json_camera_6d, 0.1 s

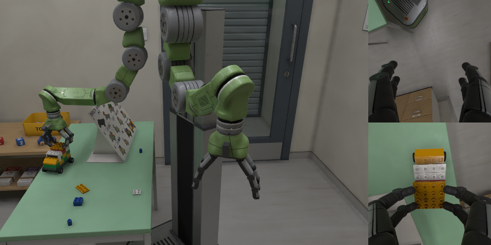R -604 110 1473, 0 92 40, -98 -7 18, 52, tips 19 -34 136, 18 34 136, -18 34 136, -18 -34 136. L 104 155 755, 0 92 39, 96 10 -26, 126, tips 18 74 147, 18 -74 147, -18 -74 147, -18 74 147. Base. Camera 1507, 0 -92 -40
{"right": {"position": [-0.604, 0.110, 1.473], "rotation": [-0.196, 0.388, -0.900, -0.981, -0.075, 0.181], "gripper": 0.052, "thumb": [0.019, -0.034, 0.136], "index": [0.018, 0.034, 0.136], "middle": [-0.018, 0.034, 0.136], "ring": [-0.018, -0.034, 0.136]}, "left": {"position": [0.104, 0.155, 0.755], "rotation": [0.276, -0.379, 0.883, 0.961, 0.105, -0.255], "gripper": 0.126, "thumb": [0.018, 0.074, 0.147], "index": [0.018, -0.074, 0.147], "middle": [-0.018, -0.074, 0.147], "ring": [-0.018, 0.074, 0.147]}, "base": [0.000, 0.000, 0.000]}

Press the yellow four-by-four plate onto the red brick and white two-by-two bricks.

{"right": {"position": [-0.603, 0.112, 1.474], "rotation": [-0.195, 0.389, -0.900, -0.981, -0.075, 0.180], "gripper": 0.037, "thumb": [0.019, -0.023, 0.132], "index": [0.018, 0.016, 0.130], "middle": [-0.018, 0.017, 0.131], "ring": [-0.018, -0.017, 0.131]}, "left": {"position": [0.104, 0.155, 0.755], "rotation": [0.276, -0.379, 0.883, 0.961, 0.104, -0.255], "gripper": 0.126, "thumb": [0.018, 0.074, 0.147], "index": [0.018, -0.074, 0.147], "middle": [-0.018, -0.074, 0.147], "ring": [-0.018, 0.074, 0.147]}, "base": [0.000, 0.000, 0.000]}
